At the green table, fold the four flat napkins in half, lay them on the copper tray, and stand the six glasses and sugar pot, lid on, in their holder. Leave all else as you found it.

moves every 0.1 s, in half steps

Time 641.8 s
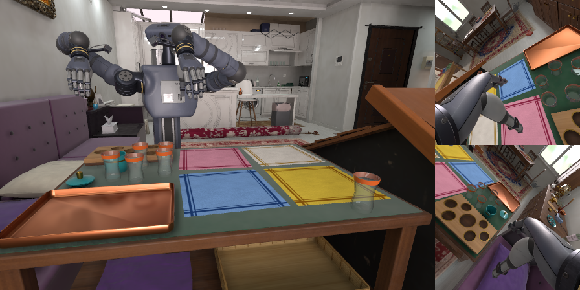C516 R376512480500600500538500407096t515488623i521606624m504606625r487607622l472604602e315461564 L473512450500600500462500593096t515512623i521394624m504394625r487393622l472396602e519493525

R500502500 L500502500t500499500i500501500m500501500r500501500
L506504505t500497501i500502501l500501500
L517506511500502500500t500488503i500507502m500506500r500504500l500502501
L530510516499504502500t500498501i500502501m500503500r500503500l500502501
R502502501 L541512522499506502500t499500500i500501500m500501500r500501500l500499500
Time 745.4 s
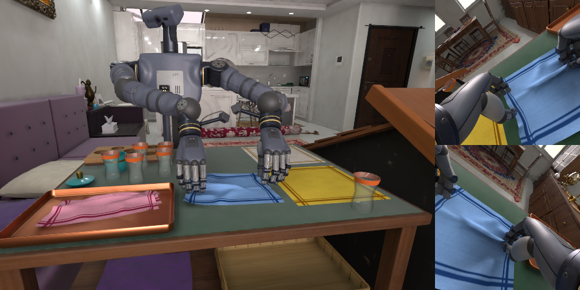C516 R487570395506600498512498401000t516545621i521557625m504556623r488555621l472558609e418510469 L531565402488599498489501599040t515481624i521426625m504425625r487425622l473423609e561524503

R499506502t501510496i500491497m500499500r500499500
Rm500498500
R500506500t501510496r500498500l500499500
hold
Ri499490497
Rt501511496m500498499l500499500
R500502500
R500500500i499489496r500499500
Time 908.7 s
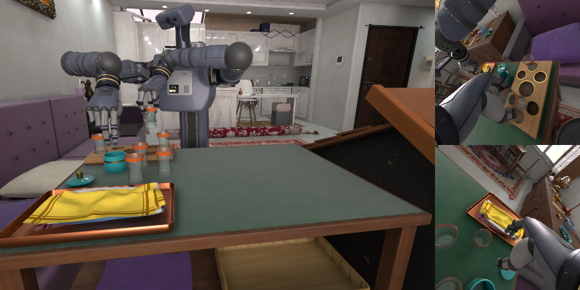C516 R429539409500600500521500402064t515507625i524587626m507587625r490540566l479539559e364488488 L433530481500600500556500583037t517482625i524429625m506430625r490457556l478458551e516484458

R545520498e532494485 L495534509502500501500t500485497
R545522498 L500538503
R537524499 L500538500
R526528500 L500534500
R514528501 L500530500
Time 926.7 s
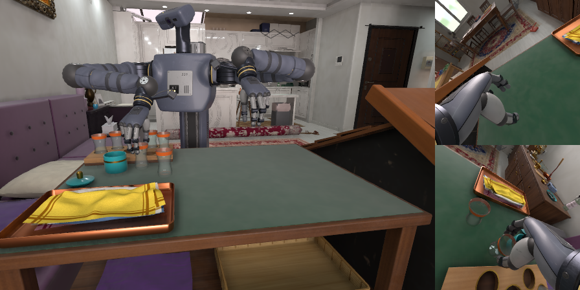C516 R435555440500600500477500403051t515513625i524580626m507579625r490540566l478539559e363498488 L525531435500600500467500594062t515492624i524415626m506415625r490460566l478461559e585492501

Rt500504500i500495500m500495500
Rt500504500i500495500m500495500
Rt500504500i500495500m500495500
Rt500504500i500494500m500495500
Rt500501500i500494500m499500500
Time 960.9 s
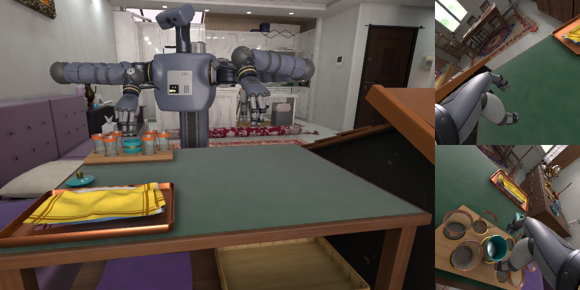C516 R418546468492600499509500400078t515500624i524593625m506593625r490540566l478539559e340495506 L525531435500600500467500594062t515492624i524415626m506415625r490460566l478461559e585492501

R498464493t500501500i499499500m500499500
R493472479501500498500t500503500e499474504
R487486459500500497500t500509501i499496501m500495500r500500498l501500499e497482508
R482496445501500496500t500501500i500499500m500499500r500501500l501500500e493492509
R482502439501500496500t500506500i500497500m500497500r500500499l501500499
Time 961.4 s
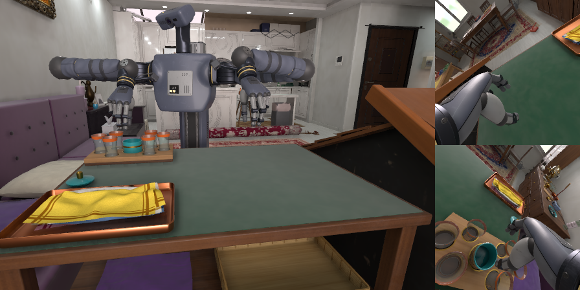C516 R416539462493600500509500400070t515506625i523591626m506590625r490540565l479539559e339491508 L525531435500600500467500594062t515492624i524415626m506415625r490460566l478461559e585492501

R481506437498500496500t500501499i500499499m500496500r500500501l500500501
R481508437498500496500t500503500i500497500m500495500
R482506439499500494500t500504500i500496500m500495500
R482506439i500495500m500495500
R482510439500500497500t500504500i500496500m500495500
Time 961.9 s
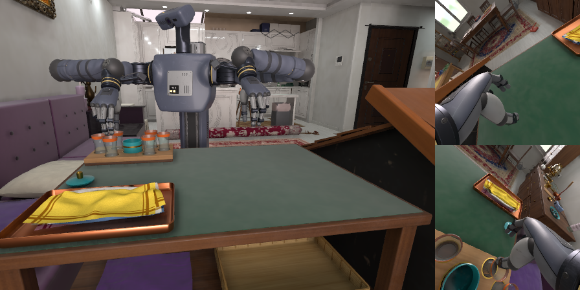C516 R411540443498600500509500400059t515510625i523585625m506584625r490540566l479539560e339493507 L525531435500600500467500594062t515492624i524415626m506415625r490460566l478461559e585492501

R482512439499500494500t500504500i500495500m500495500e506502492
R483516441i500495500m500495500e509500489
R483520444t500504500i500495500m500496500
R484524446t500504500i500495500m500496500
R485524448t500504500i500495500m500497500
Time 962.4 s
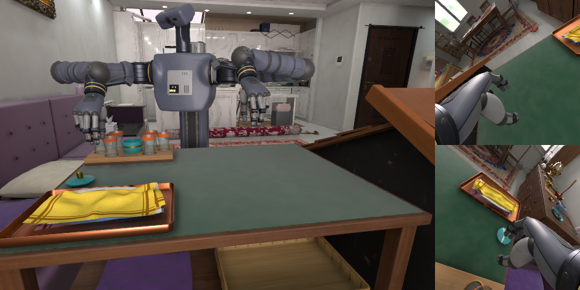C516 R406545426500600501509501400047t515516625i523578625m506577625r490540566l479539560e342495503 L525531435500600500467500594062t515492624i524415626m506415625r490460566l478461559e585492501

R485528448t500504500i500495500m500496500
R485528448t500502500i500499500m500499500
R484528449t500507499i500497499m500496499r500500498l500500499
R486530450t500503500i501496500m500496500r500500499l501500500
R488530457t500504500i501495500e521508483
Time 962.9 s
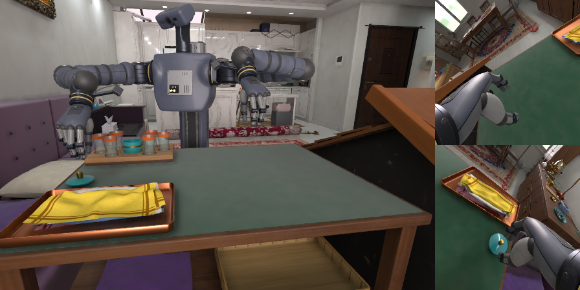C516 R402552412500600500509500400034t515522624i523572625m506571625r490540565l479539559e348500498 L525531435500600500467500594062t515492624i524415626m506415625r490460566l478461559e585492501

R492532465t500503500i500498500m500499500e518506486
R495532478t500502500i500499500m500499500r500500501e513506490
R496528489t500506499i499497500m500497499r500501500l500500499
R498524496t499500500i500500501m501500500r500500501l499500500
R500524500i500500501
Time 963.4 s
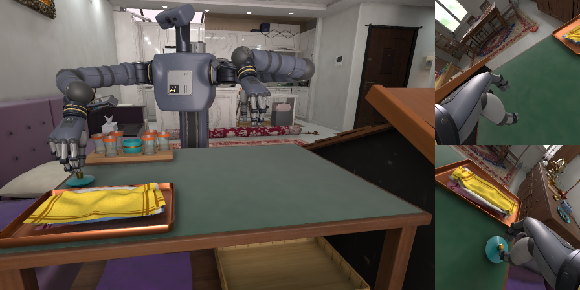C516 R401560406500600500509500400026t515527624i523568626m506568625r490540566l479539559e352503496 L525531435500600500467500594062t515492624i524415626m506415625r490460566l478461559e585492501

R500524503i500501500m500501501
R500522500t500499500l501500500
R498518499
R500514500
hold
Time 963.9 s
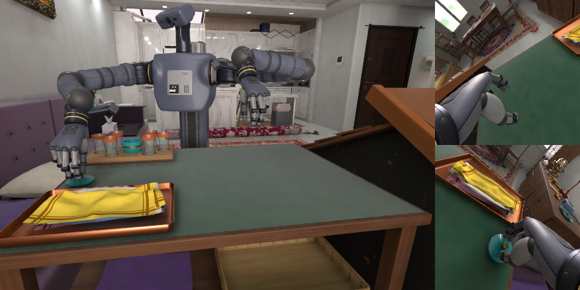C516 R401565406500600500509500400030t515525624i523569626m506569626r490540567l479539560e352505496 L525531435500600500467500594062t515492624i524415626m506415625r490460566l478461559e585492501

R500504500
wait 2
Ri500499500m500499500
Rt500504500i500495500m500494500
hold
Rt500504500i500494500m500494500
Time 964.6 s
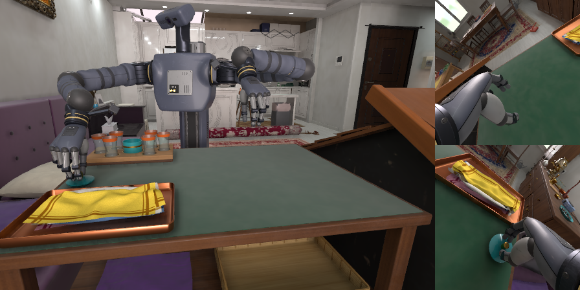C516 R401565406500600500509500400023t515527624i523566626m506565626r490540567l479539560e352505496 L525531435500600500467500594062t515492624i524415626m506415625r490460566l478461559e585492501

Rt500504500i500494500m500494500
Ri500494500m500494500
Rt500504500i500494499m500494499
Rt500499500i500494499m500494499
Rt500498500i500495500m500497500
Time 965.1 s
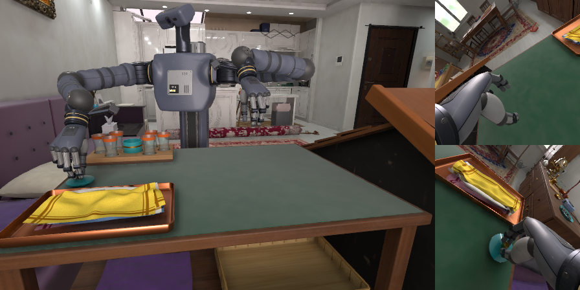C516 R401565406500600500509500400011t515531624i524557625m506557625r490540567l479539560e352505496 L525531435500600500467500594062t515492624i524415626m506415625r490460566l478461559e585492501

Ri500496500m500500499
Ri500495500m500501500
Rt500506499i500499499m500497499r500500499
Rt501512497i499497498m500494498r500500497l500501498
Rl501500497
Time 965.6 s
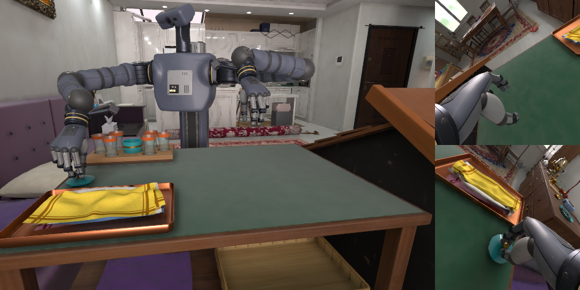C516 R401565406500600500509500400009t515530624i524554625m506555625r490540566l479539559e352505496 L525531435500600500467500594062t515492624i524415626m506415625r490460566l478461559e585492501

Rt501509498r500500497l501500497
Rt501510498i499495499r500500497l501500497
Rt501512497i499495498m499494497r500500497
Rr500500497l500500498
Rr500500497l500500498
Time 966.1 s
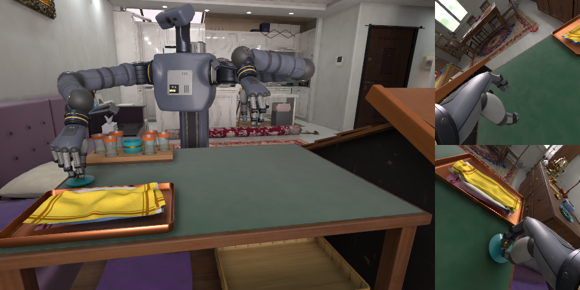C516 R401565406500600500509500400008t515531624i524554625m506555625r490540561l479539555e352505496 L525531435500600500467500594062t515492624i524415626m506415625r490460566l478461559e585492501

Rl500500498
R500498503t501511497r500501497l500501498
R500490503
R500480503
R500472503
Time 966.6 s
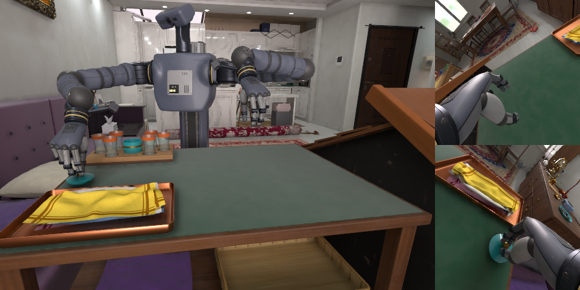C516 R401562406500600500509500400008t515532624i524554625m506555625r490541557l479540552e352504496 L525531435500600500467500594062t515492624i524415626m506415625r490460566l478461559e585492501

R502466504r499501499l500501499
R503460505t501513496i498494498m500493497
R504460514t501514496i498493498r500501499l500501499
R507460526t501516494i498492497m499492496r500502499e485472509
R510462536t501516495e482472514
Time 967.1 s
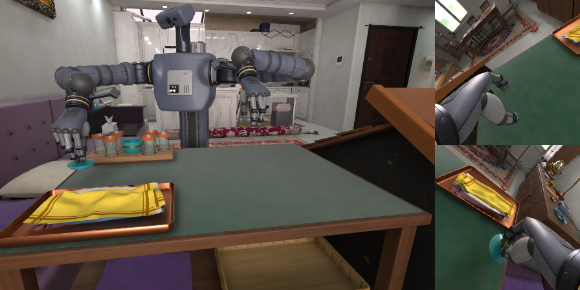C516 R402552410500600500509500400007t515532624i524554625m506555625r490542556l478542551e349499497 L525531435500600500467500594062t515492624i524415626m506415625r490460566l478461559e585491501

R512468546e479476517 Le500502500
R514470550e478476518
R516472551
R514470550
R513472551
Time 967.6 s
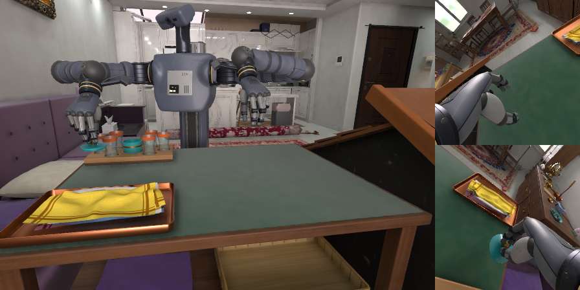C516 R406543423500600500509500400007t515532624i524553625m505555625r490543556l478542551e343494502 L525531435500600500467500594062t515492624i524415626m506415625r490460566l478461559e585492501

R515474552
R516480554
R516484554
R515490552
R515496552e490486513
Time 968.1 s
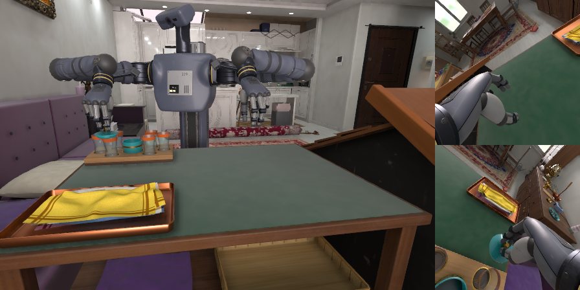C516 R410537438500600500509500400007t515532624i524553625m505555625r490543556l478542551e339492507 L525531435500600500467500594062t515492624i524415626m506415625r490460566l478461559e585492501

R516500554
R515502555t500515495
R515502555
R516502554
R515502552
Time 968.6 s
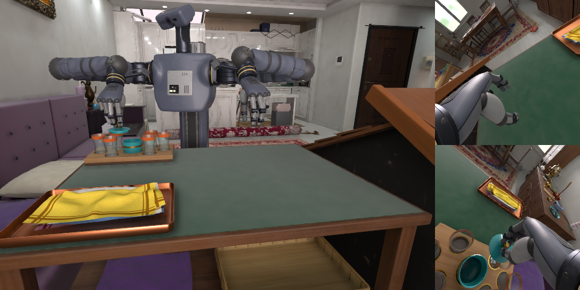C516 R414537452500600500509500400007t515532624i524553625m505555625r490543556l478542551e337491510 L525531435500600500467500594062t515492624i524415626m506415625r490460566l478461559e585492501

R516502554
R515502555e496486505
R513508548
R510516536
R508522522
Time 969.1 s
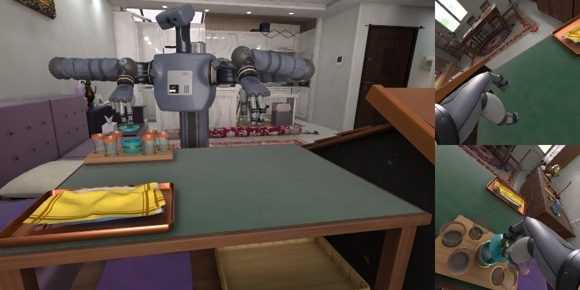C516 R418538467500600500509500400007t515532624i524553625m505555625r490543556l478542551e336491511 L525531435500600500467500594062t515492624i524415626m506415625r490460566l478461559e585492501

R503524510
R500526503
R500526500
R500524500
R500522500
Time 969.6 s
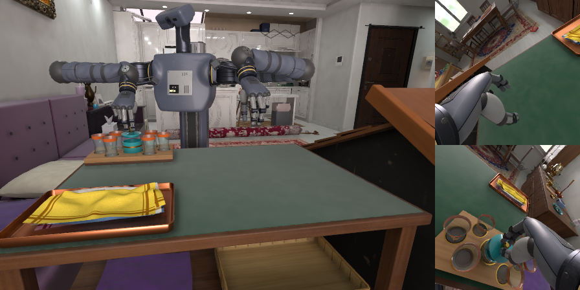C516 R418545468500600500509500400007t515532624i524553625m505555625r490543556l478542551e336495511 L525531435500600500467500594062t515492624i524415626m506415625r490460566l478461559e585492501

R500518500
R500514500
R500510500
hold
hold
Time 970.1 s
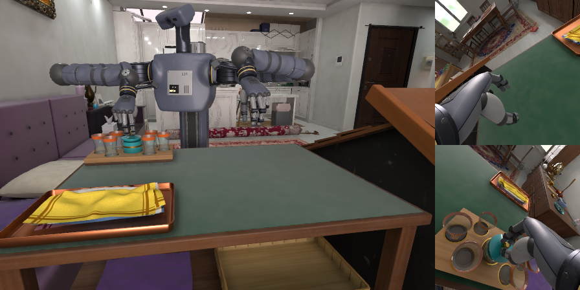C516 R418548468500600500509500400007t515532624i524553625m505555625r490543556l478542551e336497511 L525531435500600500467500594062t515492624i524415626m506415625r490460566l478461559e585492501

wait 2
R502504501
R502508501t499515495m501491496
R500508500
R500508500
R500508500
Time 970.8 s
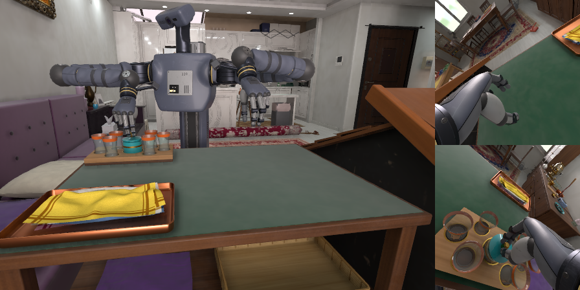C516 R418549468500600500509500400007t514532624i524553625m507555625r490543556l478542551e336497510 L525531435500600500467500594062t515492624i524415626m506415625r490460566l478461559e585492501

R500508500
R500508500
hold
R500506500
R500508500
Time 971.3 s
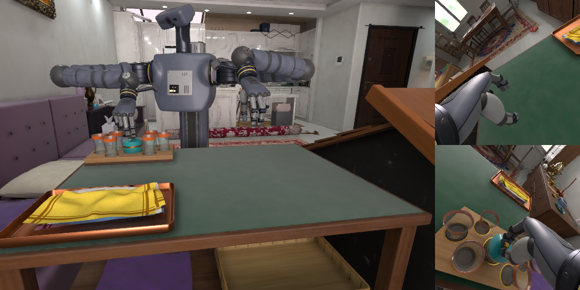C516 R418550468500600500509500400007t514532624i524553625m507555625r490543556l478542551e337498510 L525531435500600500467500594062t515492624i524415626m506415625r490460566l478461559e585492501

R500508500
R499506502t501516495
hold
R500506500
R500506500
hold
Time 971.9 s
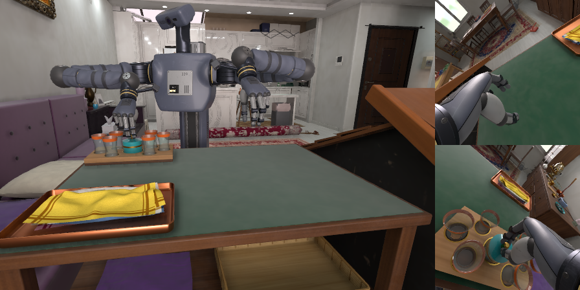C516 R418551468500600500509500400007t514532624i524553625m507555625r490543556l478542551e337499510 L525531435500600500467500594062t515492624i524415626m506415625r490460566l478461559e585492501

R499510502
R499514502
R499520502
R499526502
R499530502t502516495i498495498m498492496
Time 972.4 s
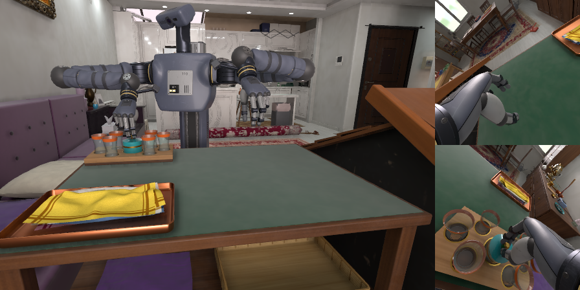C516 R419551468500600498509498400007t514531624i524552624m507554624r490543556l478542551e337499511 L525531435500600500467500594062t515492624i524415626m506415625r490460566l478461559e585492501

R499534502
R497538500
R496538502
R496540502
hold
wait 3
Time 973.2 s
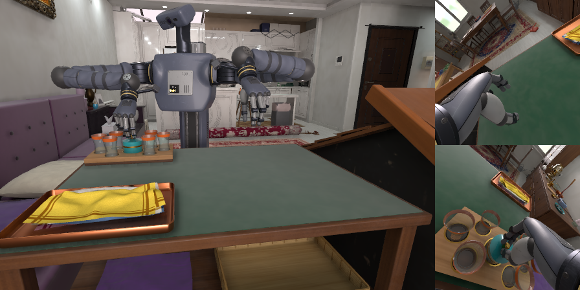C516 R419551468501600498509498400007t513531624i523552624m505554624r490543556l478542551e337500510 L525531436500600500467501594062t515492624i524415626m506415625r490460566l478461559e585492501

R497516498503500500500
R496526502504500501500
R496524502
R496518505
R496512502
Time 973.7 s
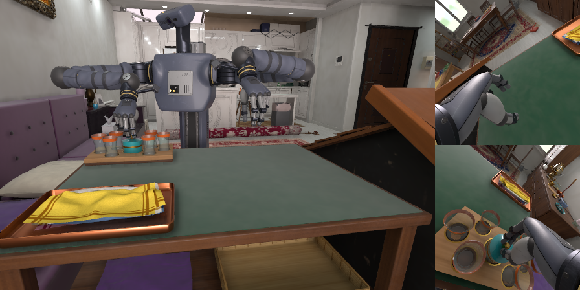C516 R419551468500600499509499400007t514531624i523552624m505554624r490543556l478542551e337500511 L525531435500600500467500594062t515492624i524415626m506415625r490460566l478461559e585492501

R496506502
hold
R499506502t502512497i499495498m500494498
Rt501504499i500498499m500498499
Rt500499500i500501500m500501500
Rt500498500i500502500m500502500
Rt500497500i500503500m500503500
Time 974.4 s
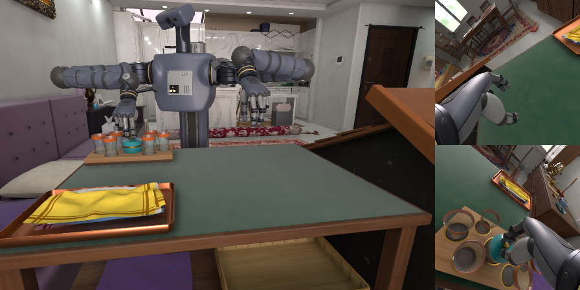C516 R418551468500600500509500400010t514530624i523554625m506555624r490543556l478542551e337500511 L525531435500600500467500594062t515492624i524415626m506415625r490460566l478461559e585492501

Rt500496500i500504500m500504500
Rt501493500i500515500m500513500r500498504l500499504
Rt501496500i501518500m500515500r500499504l500499503
Ri500512501m501513501r500498507l501498506
Rt500501500i500503501m501503501l500499503
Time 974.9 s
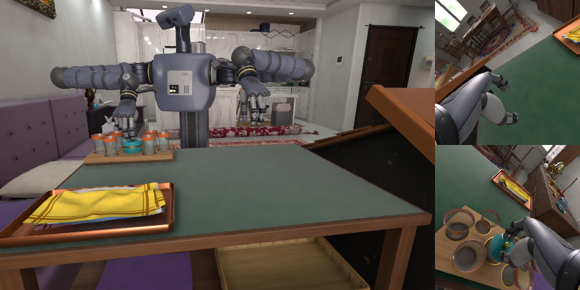C516 R418551468500600500509500400033t515523624i524571625m506571624r490541560l478540555e337500511 L525531435500600500467500594062t515492624i524415626m506415625r490460566l478461559e585492501

Ri500498501m500498501r500500503l500500503
Rm500497500r500500502l500500502
R500500500r500500502
hold
Rr500500502l501500501
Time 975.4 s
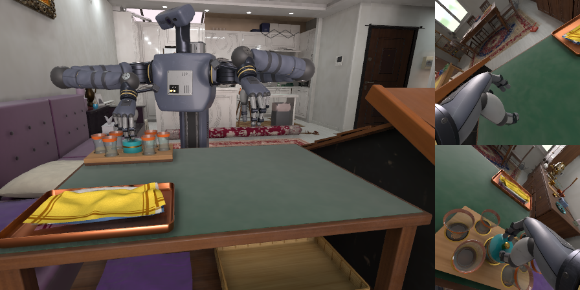C516 R418551468500600500509500400030t515524624i524569626m506570625r490541566l479539559e337500511 L525531435500600500467500594062t515492624i524415626m506415625r490460566l478461559e585492501

hold
R500502500
hold
R500500500
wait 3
R500498500t500499500
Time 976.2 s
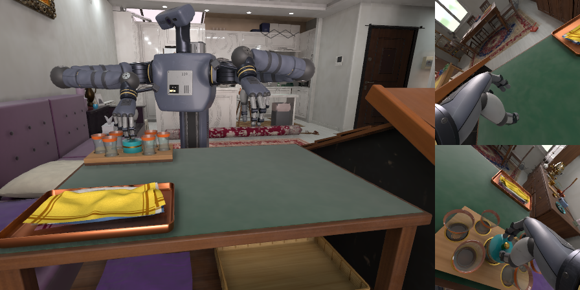C516 R418551468500600500509500400030t515524624i524569626m506570625r490541566l479539559e337499511 L525531435500600500467500594062t515492624i524415626m506415625r490460566l478461559e585492501

R500490500i500501500m500501500
R500482500
R499478502t501498500i500503500m500502500
R499474502m500502500
R500470500t500497500i500503500m500503500
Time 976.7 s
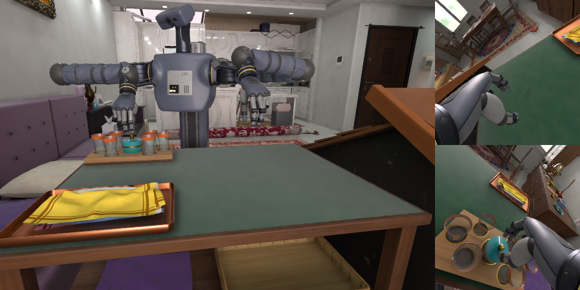C516 R418544468500600500509500400035t515522624i524572626m506572625r490541566l479539559e336497511 L525531435500600500467500594062t515492624i524415626m506415625r490460566l478461559e585492501

R500468497 L500500500
R497468495t500496500i500504500m500504500e498472503 L500498500t500502500i500498500m500498500
R490466487t500496500e494468508 L500496500
R483468479497500500500t500496500i500503500m500503500 L500496500t500504500i500496500m500496500
R476472469t500494500i500505500m500505500 L500496500
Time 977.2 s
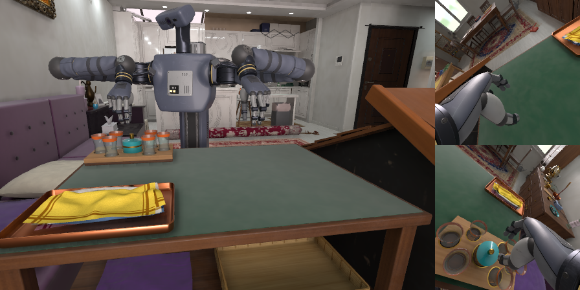C516 R416535464500600499509499400045t515517624i524577626m506577625r490541566l479539559e335491512 L525530435500600500467500594068t515494624i524412626m506412625r490460566l478461559e585492501

R468476460497498500500t500496500i500503500m500504500 L499496502t500504500i500496500m500496500
R466478455496498499500t500493500i500507500m500508500 L499496502t500504500i500496500m500497500
R466480455t500497500i500503500m500503500 L500496500t500504500i500496500m500496500
R468480457496500499500t500492500i500509500m500508500 L500496500t500504500i500496500m500496500
R466478455t500497500i500503500m500503500 L500494500t500504500i500496500m500496500
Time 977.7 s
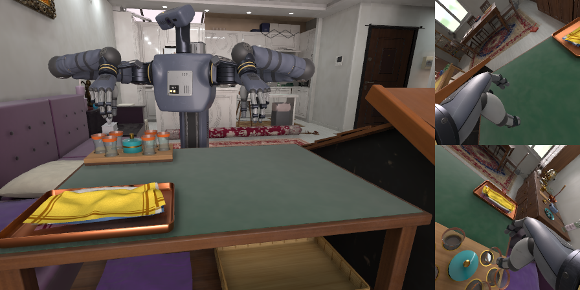C516 R407528452501600496510496401063t515508624i524586626m506586625r490541566l479539559e332489516 L525528435500600500467500594079t515500624i524406626m506406625r490460566l478461559e585492501

R466478455496498499500t500491500i500509500m500509500 L500494500t500505500i500496500m500496500
R465480457t500496500i500503500m500503500e497488508 L500494500t500504500i500496500m500496500
R467480458497500500500t500490500i500510499m500509500e500484503 L500494500t500504500i500496500m500495500
R468480457494500501500t500496500i500503499m500503500 L500494500t500504500i500496500m500495500
R466480455t500490500i499508500m500510500 L500494500t500504500i500496500m500495500
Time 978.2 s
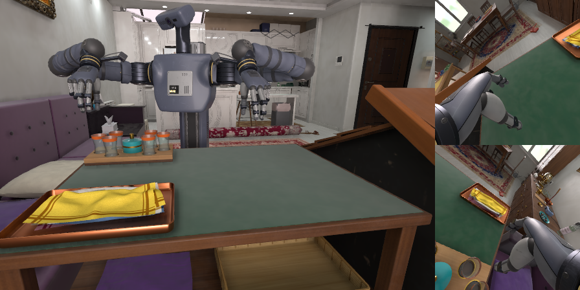C516 R397522439501600493511493401081t514498624i524595625m507595625r490541566l479539559e332488518 L525525435500600500467500594094t515508624i524398626m506399625r490460566l478461559e585491501

R466478455496498499500t500497500i500503500m500504500 L500492500t500504499i500496499m500496500
R470482461t501492499i500505500m500509500 L500494500m500497500
R475486467497500500500t501496500i500505500m500504500 L500496500t500503499i500497499m500497500
R481488475497500500500t500494499i500507499m500506500 L500498500
R486492482t500497499 L500498500
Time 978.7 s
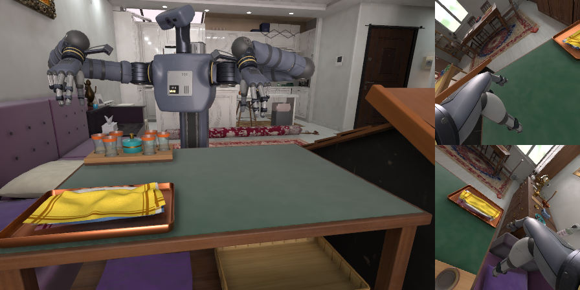C516 R390517430501600491512491401096t515489623i524605624m507605626r490541566l479539559e332487517 L525524435500600500467500594096t515512623i524395625m506394625r490460566l478461559e585491500

R493496489
hold
hold
hold
hold
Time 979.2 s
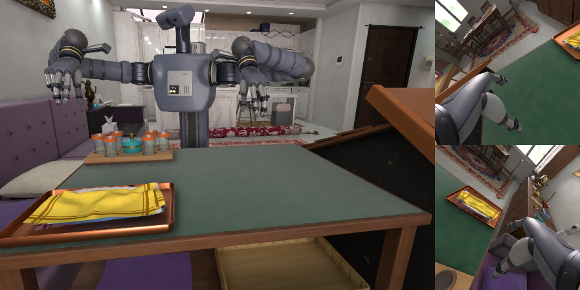C516 R390516429501600490512490401096t515487623i524606624m507606626r490541566l479539559e333487516 L525523435500600500467500594096t514512623i524395625m506394625r490460566l478461559e585491500

hold
hold
hold
hold
hold
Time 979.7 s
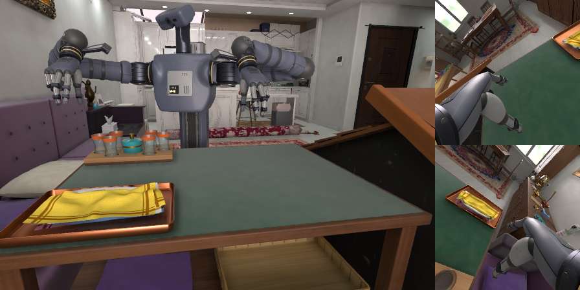C516 R390516429501600490512490401096t515487623i524606624m507606626r490541566l479539559e332487516 L525523435500600500467500594096t514512623i524395624m506394625r490460566l478461559e585491500

done
